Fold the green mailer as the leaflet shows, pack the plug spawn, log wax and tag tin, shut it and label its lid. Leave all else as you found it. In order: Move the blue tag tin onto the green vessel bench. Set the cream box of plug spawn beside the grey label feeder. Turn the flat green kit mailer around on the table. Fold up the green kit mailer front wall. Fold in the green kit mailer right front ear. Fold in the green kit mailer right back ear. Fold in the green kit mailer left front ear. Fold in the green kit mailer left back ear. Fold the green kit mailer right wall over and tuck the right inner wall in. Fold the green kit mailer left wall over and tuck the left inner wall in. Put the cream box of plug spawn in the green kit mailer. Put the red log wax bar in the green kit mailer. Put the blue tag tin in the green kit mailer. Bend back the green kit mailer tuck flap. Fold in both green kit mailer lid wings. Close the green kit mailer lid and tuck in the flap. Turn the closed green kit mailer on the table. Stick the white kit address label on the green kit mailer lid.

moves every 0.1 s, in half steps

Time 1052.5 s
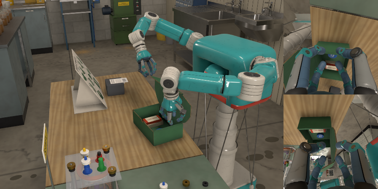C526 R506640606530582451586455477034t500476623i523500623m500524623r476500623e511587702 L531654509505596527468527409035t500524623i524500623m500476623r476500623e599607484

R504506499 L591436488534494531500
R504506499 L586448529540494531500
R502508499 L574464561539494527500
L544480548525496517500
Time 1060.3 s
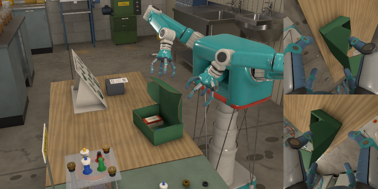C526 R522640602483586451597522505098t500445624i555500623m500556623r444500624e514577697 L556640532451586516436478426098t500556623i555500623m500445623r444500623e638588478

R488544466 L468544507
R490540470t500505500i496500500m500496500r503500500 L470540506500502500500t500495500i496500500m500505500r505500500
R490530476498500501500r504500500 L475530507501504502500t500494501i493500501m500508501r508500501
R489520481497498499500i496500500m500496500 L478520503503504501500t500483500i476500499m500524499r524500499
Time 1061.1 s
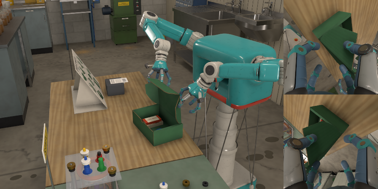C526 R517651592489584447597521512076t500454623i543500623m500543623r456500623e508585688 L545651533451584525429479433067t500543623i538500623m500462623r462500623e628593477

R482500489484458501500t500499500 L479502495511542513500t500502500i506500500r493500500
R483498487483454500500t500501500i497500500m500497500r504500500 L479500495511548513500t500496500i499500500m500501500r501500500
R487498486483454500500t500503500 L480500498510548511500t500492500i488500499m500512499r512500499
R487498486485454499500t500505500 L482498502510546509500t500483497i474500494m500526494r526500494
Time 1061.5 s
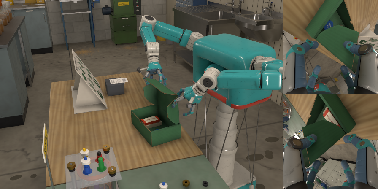C526 R513651589508577436589523540076t500454623i543500623m500544623r456500623e506592693 L541651532456577547413476457071t500543623i542500623m500459623r458500623e628599475

R491496486489456498500t500507500i491500499m500491499r509500499 L485498505509542508500t500475493i464500487m500536487r536500487
R494496487490462497500t500514498i480500496m500480496r520500496 L487496506508538504500t500503500i507500501m500492501r493500501
R499496492495476498500t500501500i501500500m500501500r499500500 L493496504505524502500t500512502r480500504
Rt500497500m500506501 L499498503t500520504r471500506
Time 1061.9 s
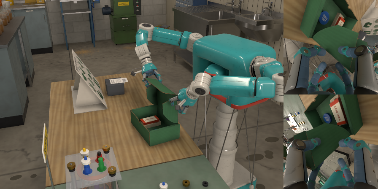C526 R512651586527572436576524560054t500464622i531500621m500531622r468500622e504602693 L538651533467572561405475478050t500534622i529500622m500470622r469500622e623605475

Rt500493501r488500502 Lt500515502r487500502
Rt500494500r494500500 Lt500510501i505500500r497500500
Rt500495500r498500500 Lr502500500
hold
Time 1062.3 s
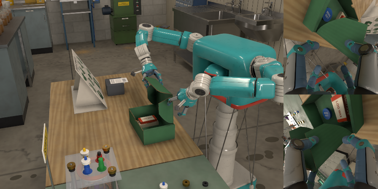C526 R512651586527572436576524560071t500457623i541500623m500542623r457500623e503603692 L538651533467572562405475479076t500548623i541500623m500458623r457500623e623606475

Rr501500500 Lt500500501
Rt500499501 Lt500499500r501500500
Lt500497500
Rt500500501 Lt500497500
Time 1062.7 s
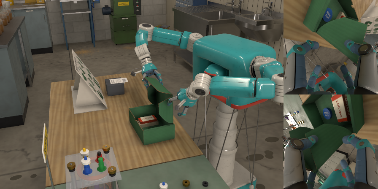C526 R512651586527572436576524560072t500456623i542500623m500542623r458500623e503603692 L538651533467572562405475479075t500546624i542500623m500458623r458500623e623605475

Rt500501500 Lt500497500
Lt500498500
Rt500501500 Lt500498500
Rt500501500
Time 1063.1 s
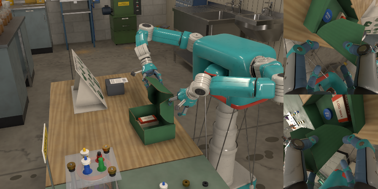C526 R512651586527572436576525560071t500457623i542500623m500542623r458500623e503603692 L538651533467572561405475479071t500542623i542500623m500458623r458500623e623605475

hold
Rt500501500
R503500503501504502500t500495500i505500500m500505500r495500500 L502496499t500504500i503500500m500497500r497500500
R503500508503514503500 L506496494t500505500
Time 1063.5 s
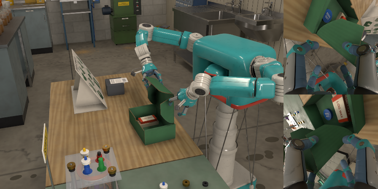C526 R512651586526572436577525559072t500457623i542500623m500542623r458500623e504602693 L538651533467572561405475479070t500541623i542500623m500458623r458500623e623605475

R505498513503524503500t500494500 L511498490t500506499
R505494515503528503500 L514498487
R505496515503528503500 L511498490497496499500t500509499i506500500m500494500r494500500
R505496513503528503500 L505496496492484496500t500513500i510500500m500490500r491500500
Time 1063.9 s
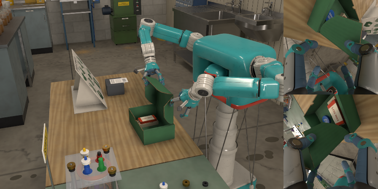C526 R512651589511574434586526544082t500451623i546500623m500546623r454500623e506594695 L540651530467572561406475478079t500547623i545500623m500455623r454500623e626605475

R506496513505528502500t500496499i505500500m500505500r496500500 L499496503490472495500t500513500i509500500m500491500
R509496514509530501500t500496499 L498494505490468495500t500510500
R511498513511532501500t500493499i507500500m500507500r493500500 L498494505490468495500
R512496511511532501500t500494500e509470482 L497494503490470495500
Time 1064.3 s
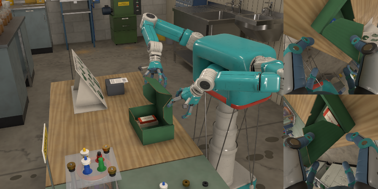C526 R513651592495578438593525525091t500447623i551500623m500551623r450500623e509587695 L540651531458578546412476460100t500560623i553500623m500446623r447500623e627600475

R511496509511532501500t500496500e507472478 L495496504490470495500t500499500
R513494508510532499500t500501501 L498496505490468495500t500495500e487470511
R511494509508528499500 L498494505492472494500t500494500
hold
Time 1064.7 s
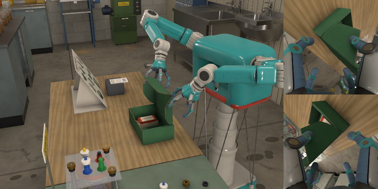C526 R515650594483582445597524507096t500444623i554500623m500554623r446500623e510582690 L539650531453582532420476445098t500558623i554500623m500446623r447500623e625594477

R503498501502504499500t500502500 L501498502500496500500
Rt500501500
hold
R500500500499498504500t500498500i502500500m500502500r498500500 L500500500497500503500t500501501i502500500m500498500r497500500
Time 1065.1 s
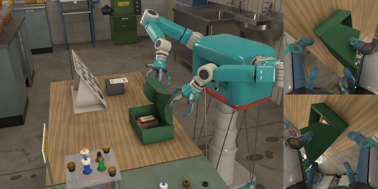C526 R515650594481583447597524503094t500446623i554500623m500554623r446500623e510582690 L538650531452582530422476442095t500555623i554500623m500446623r447500623e625594478

R493506498498494513500 L492508496489502510500
R488512496496488520500t500502500i497500500m500498500r503500500 L485512494487510517500t500498500i497500500m500502500r502500500
R485512493492480520500t500508500i490500500m500490500r510500500 L482512496493522517500t500493500i489500500m500511500r511500500
R486510490489472512500t500506500i495500500m500496500r504500500 L482508496501532515500t500485500i478500499m500521499r522500499
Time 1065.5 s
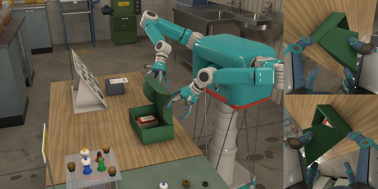C526 R513652593476579444593534509095t500446623i554500623m500554623r446500623e509585690 L536652530446580527422466448095t500554623i554500623m500446623r446500623e624596477

R486506490487466505500t500502500i497500500m500497500r503500500e500514523 L480506498506540513500t500476497i466500494m500534494r534500494
R488504489487462500500t500511499i484500498m500485498r516500498 L478504499510542509500t500472494i463500489m500537489r537500489
R490500489489464499500t500519497i472500495m500472495r528500495 L482502502511538507500t500508500i513500501m500487501r487500501
R492500488493468498500t500520497i472500494m500472494r528500494 L487500505508534504500t500515502i520500504m500480504r478500504
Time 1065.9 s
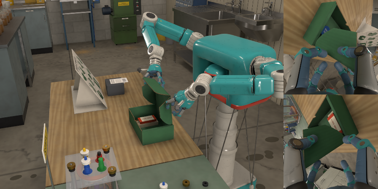C526 R510654590492573432586539532066t500459623i537500622m500538622r463500622e509587694 L531654530452573549412461471035t500528620i520500618m500480618r479500618e622603476

R494498489495474498500t500498501i506500501m500505501r494500501 L489498506507530502500t500523503i526500505m500475505r471500505
R494498489494478496500t500487502i518500503m500518503r480500503 L490498508507528502500t500513500r488500500
R495500491494480496500t500482502r476500503 L491498510506524500500t500508500r497500499
R493500492496484495500t500492501i507500501m500506501r493500501 L490500508507518496500t500501500i498500500m500502500r502500500
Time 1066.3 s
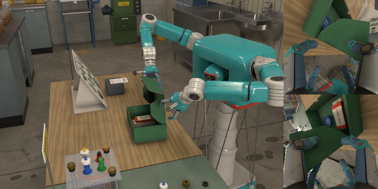C526 R509655588507570429581538545072t500456623i541500623m500542623r457500623e507590694 L529655531463570561408462487082t500551623i545500623m500455623r453500623e617609476

R491502492500492487500t500495500i503500500m500502500r499500500 L486504503509508489500t500488500i484500498m500516498r515500498
R487506492502498480500t500501500i497500500m500497500r503500500 L483508500511500483500t500478498i473500494m500527494r526500495
R484512491502502476500t500509499i487500498m500487498r512500498 L482510498511496482500t500471494i464500487m500536487r537500488
R482514491502504476500t500519497i475500494m500476494r524500495 L484514497512496479500t500502500i510500501m500490501r492500501
